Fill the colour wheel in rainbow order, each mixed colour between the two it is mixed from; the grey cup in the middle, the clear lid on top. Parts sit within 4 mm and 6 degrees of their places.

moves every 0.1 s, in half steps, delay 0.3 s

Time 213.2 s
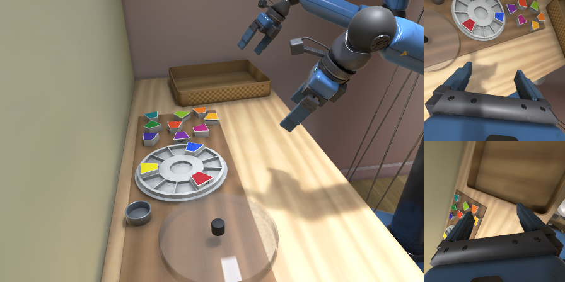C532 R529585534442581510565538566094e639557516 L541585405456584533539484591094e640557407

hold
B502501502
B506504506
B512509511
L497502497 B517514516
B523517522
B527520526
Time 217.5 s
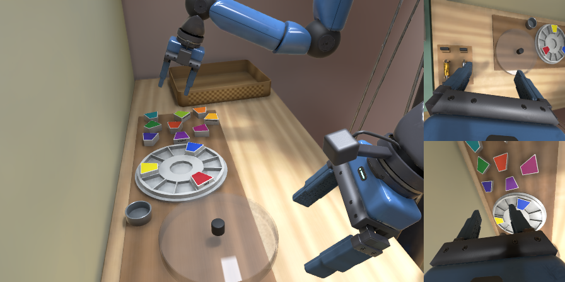C532 R469590453467594499594532486062e565556455 L528585318448584516505484599094e621557354

R490566543483580480500
R490566543487580481500
R490564543489582482500
R491564541491578482500
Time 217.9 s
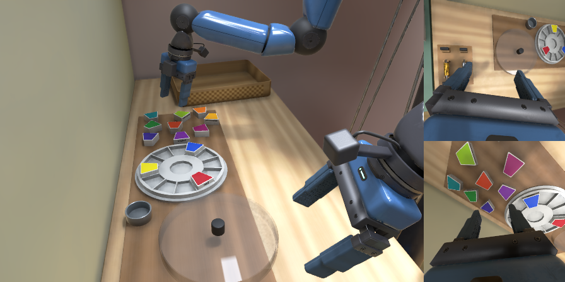C532 R467604463482598501570513430062e556554457 L528585318448584516505484599094e621557354

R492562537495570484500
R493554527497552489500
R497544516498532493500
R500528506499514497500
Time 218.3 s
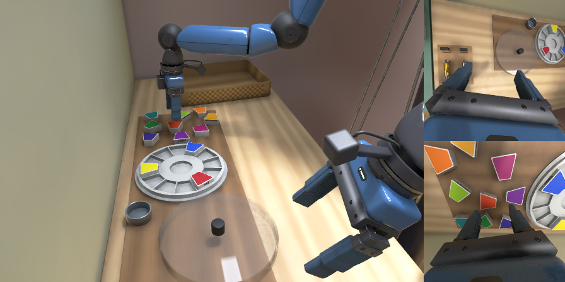C532 R465619472497600500520501402062e545550460 L528585318448584516505484599094e621557354

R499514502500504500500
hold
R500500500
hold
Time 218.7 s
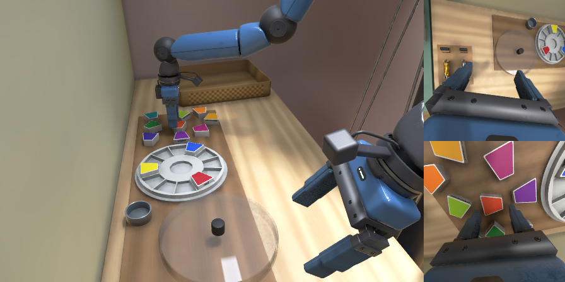C532 R464626474500600499505499400062e541548462 L528585318448584516505484599094e621557354

hold
R500480500
R502462501
R514456502500502500500
R524462504500506500500
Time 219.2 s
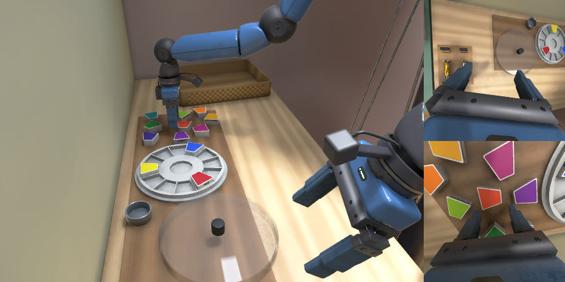C532 R464624474500600499505499400062e541548461 L528585318448584516505484599094e621557354

R532490504500506500500
R532520504500506500500
R522540503
R510544503500502500500
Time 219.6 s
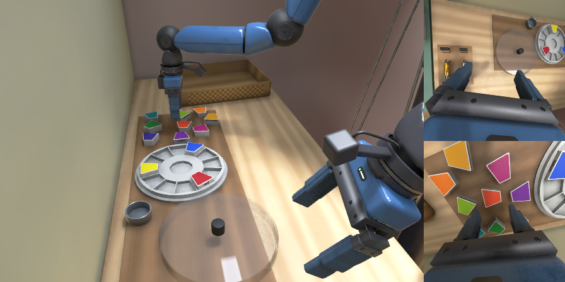C532 R469618475500600500502500400062e547551461 L528585318448584516505484599094e621557354

R502530501
hold
R501500498
hold
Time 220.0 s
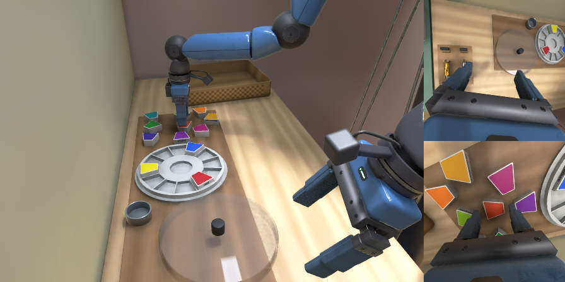C532 R472626475500600499500499400062e549551461 L528585318448584516505484599094e621557354

hold
hold
R500508500
R500516500
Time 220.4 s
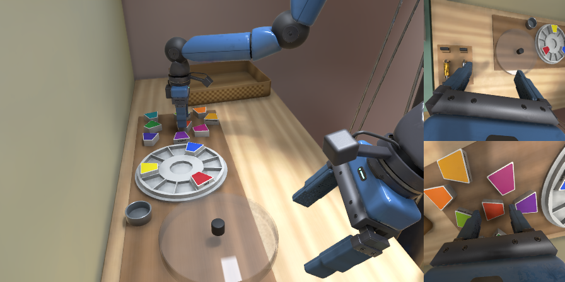C532 R472626475500600500500500400062e549551461 L528585318448584516505484599094e621557354

R500518500
R500516500
R500512500
R500506500502502501479
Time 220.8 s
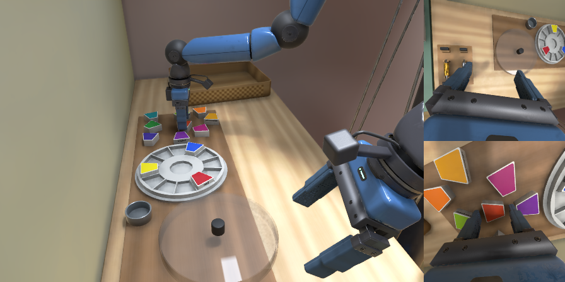C532 R472629475500600500500500400062e548551461 L528585318448584516505484599094e621557354

R500502500
R500500500500500500500
hold
hold
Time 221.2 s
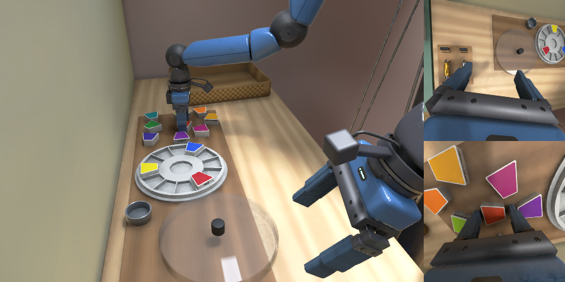C532 R472630475500600500499500400062e548551461 L528585318448584516505484599094e621557354

hold
hold
hold
R500498500500500500495
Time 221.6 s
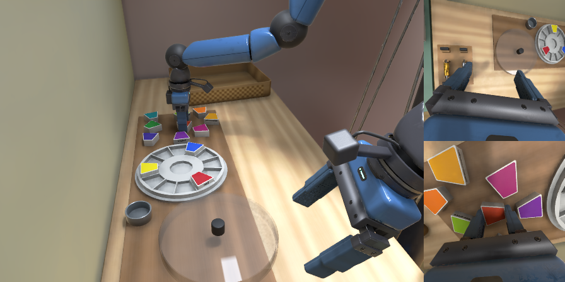C532 R472630475500600500499500400045e548551461 L528585318448584516505484599094e621557354

R500486500
R500472500
R502462501
R503456499500496500500
R502454488500486500500
R501458477500474500500
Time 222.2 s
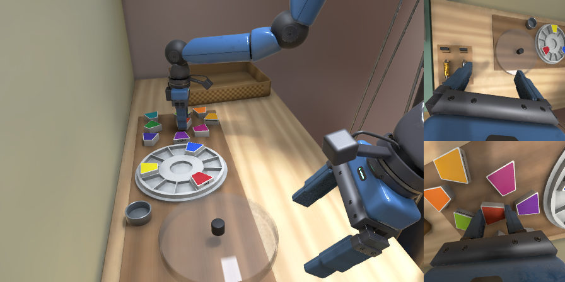C532 R472625475500600500499500400045e549551461 L528585318448584516505484599094e621557354

R503474465501458498500
R505488453501444498500
R505496447500436500500
R506498443498432499500
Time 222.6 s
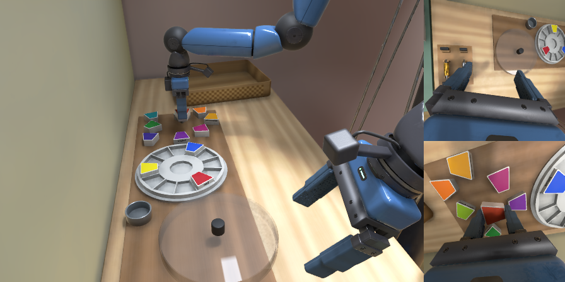C532 R472617470500600500520500402045e551552459 L528585318448584516505484599094e621557354

R506498443498432499500
R505500445500434500500
R507500446500434500500
R506500443500432500500
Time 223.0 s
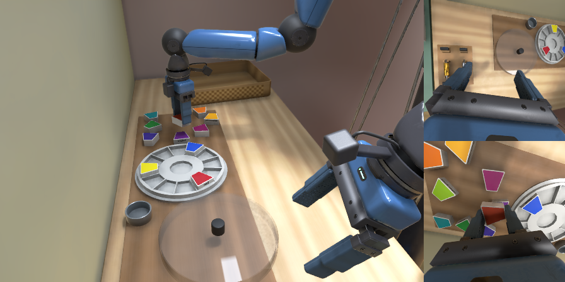C532 R473616458500600500565500424045e553553456 L528585318448584516505484599094e621557354

R506500443500432500500
R505498445500432500500
R505498445498432499500
R505498445498434499500
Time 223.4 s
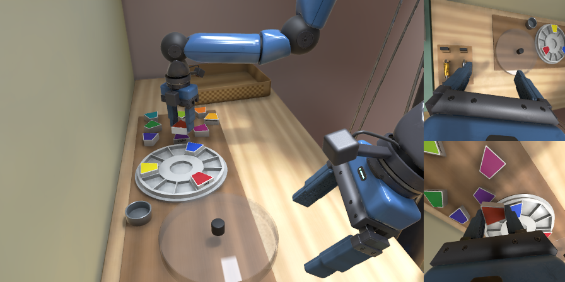C532 R474617446500600501594500466045e554553453 L528585318448584516505484599094e621557354

R507500446500434500500
R505500445500432500500
R506498443500432500500
R506498443498432499500
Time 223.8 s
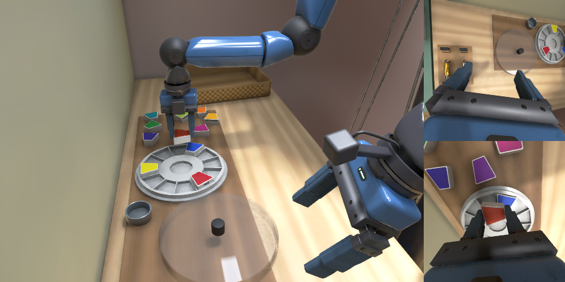C532 R475617433500600500598500518045e553553449 L528585318448584516505484599094e621557354

R505498445498432499500
R505498445499434502500
R505500445499434502500
R505500445500432500500
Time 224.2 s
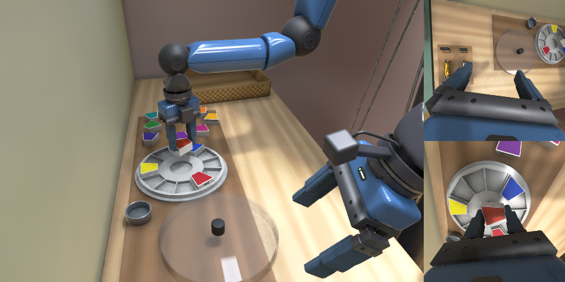C532 R476617421500600500576500565045e552552446 L528585318448584516505484599094e621557354

R505500445500432500500
R505502445498434499500
R505506445498434499500
R504510449500438500500
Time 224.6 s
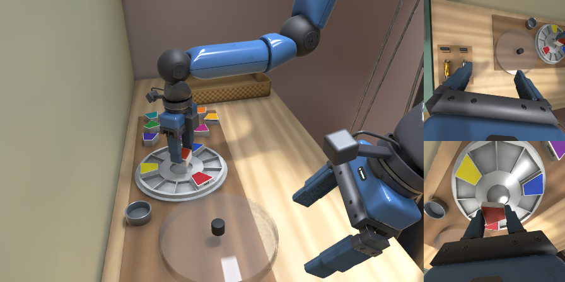C532 R478617408500600501534500594045e550551441 L528585318448584516505484599094e621557354

R504516461500452500500
R502516473500468500500
R502514486500484500500
R501508496500494500500
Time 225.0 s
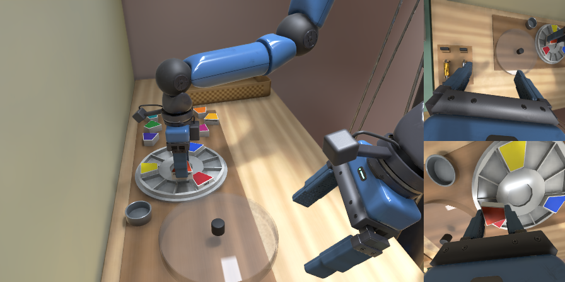C532 R478619398500600500489500599045e547549436 L528585318448584516505484599094e621557354

hold
R500500500
hold
hold
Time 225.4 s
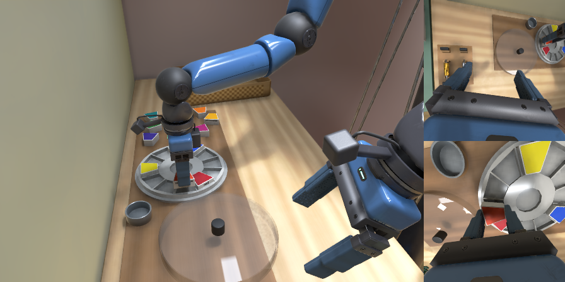C532 R479622396500600500481500598045e546548435 L528585318448584516505484599094e621557354

hold
R499504502
R501510503
R501514503
R501518503
R500518500
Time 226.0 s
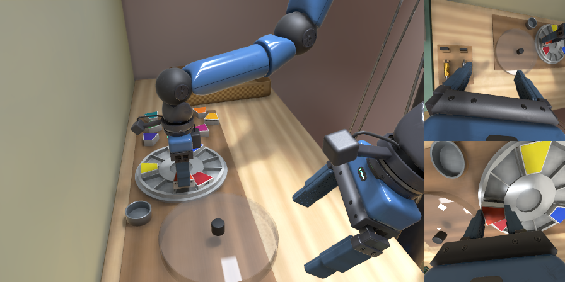C532 R478623396500600501482500598045e546548435 L528585318448584516505484599094e621557354

R500518500
R500512500
R500508500
hold
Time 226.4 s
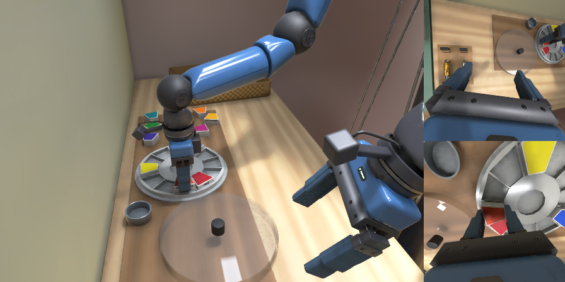C532 R479627396500600501482500598045e545548435 L528585318448584516505484599094e621557354

hold
R500500500500500500514
hold
hold
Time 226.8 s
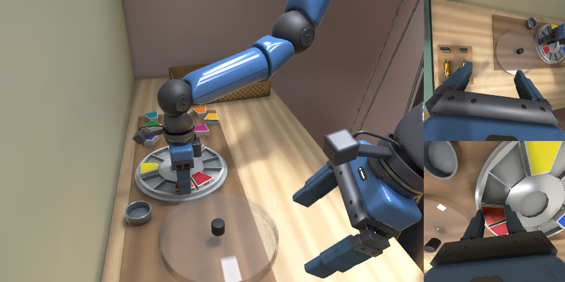C532 R479628396500600500482500598045e545547435 L528585318448584516505484599094e621557354

hold
hold
hold
R500498500
R502488501
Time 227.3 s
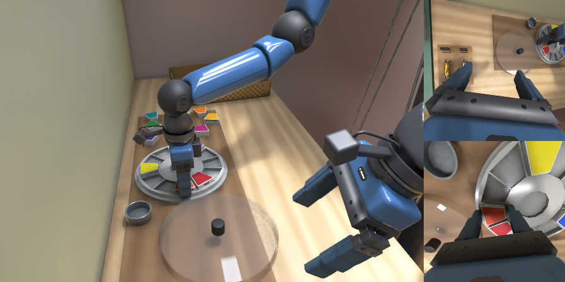C532 R479628396500600500482500598059e545548435 L528585318448584516505484599094e621557354

R501474503
R500464513500508500500
R502460526500522500500
R504460552500544500500
R504464577500564500500
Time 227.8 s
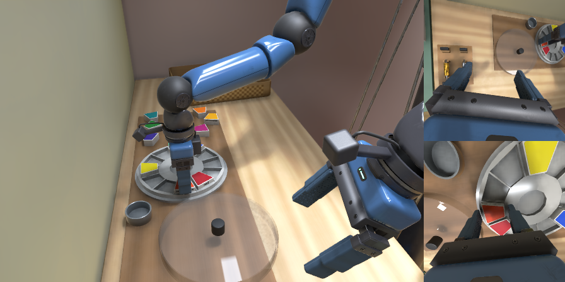C532 R479625396500600500482500598059e547549436 L528585318448584516505484599094e621557354

R504476592500576500500
R504490596500582500500
R506496599500584500500
R506500599500584500500
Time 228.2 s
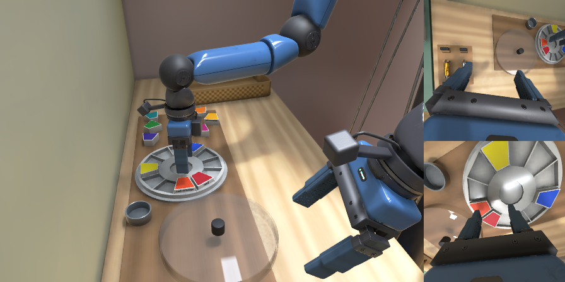C532 R479616410500600500520500598059e553552444 L528585318448584516505484599094e621557354

R506500599500582500500
R505500601503582499500
R506500599503584499500
R504500598500584500500
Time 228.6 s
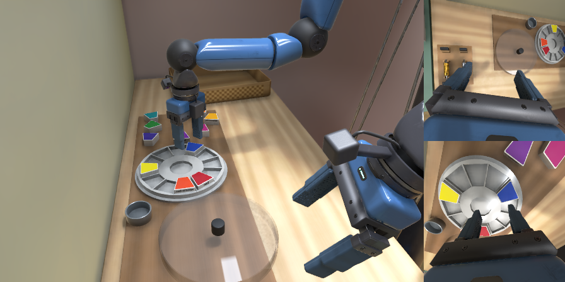C532 R481616431500600499575501566059e560555451 L528585318448584516505484599094e621557354

R504500598500582500500
R506500599503582499500
R506500599503584499500
R504500598500584500500
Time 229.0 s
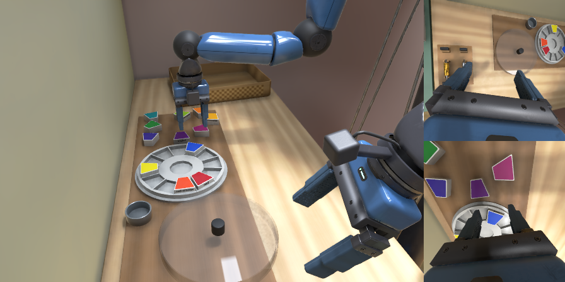C532 R482616453500600499600500508059e562555455 L528585318448584516505484599094e621557354

R504504598500582500500
R506508599502582501500
R504518598502582501500
R504528592501578498500
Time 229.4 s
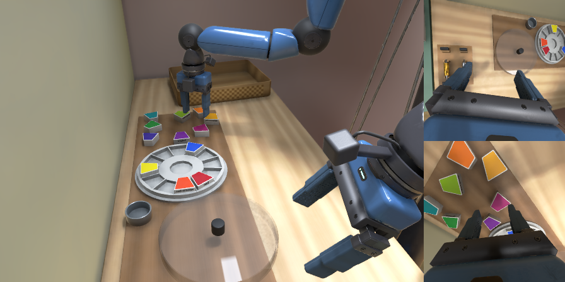C532 R483616475500600499584499446059e561555459 L528585318448584516505484599094e621557354

R504532573501562498500
R503530549502542501500
R502522526502522501500
R501512509502508501500
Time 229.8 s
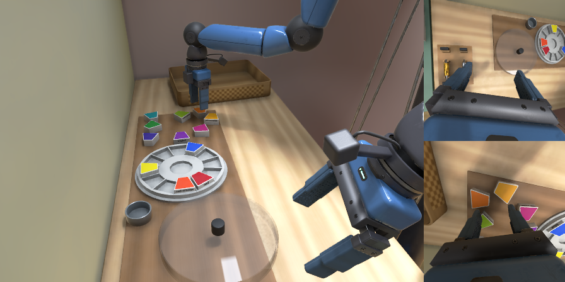C532 R485621496500600499539499408059e557553465 L528585318448584516505484599094e621557354

hold
R501502498
hold
R500500500
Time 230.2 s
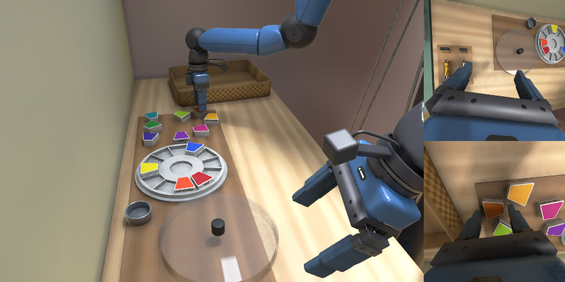C532 R485625501500600500524500403059e556553467 L528585318448584516505484599094e621557354

hold
hold
R500506500
R500514500
R497518501
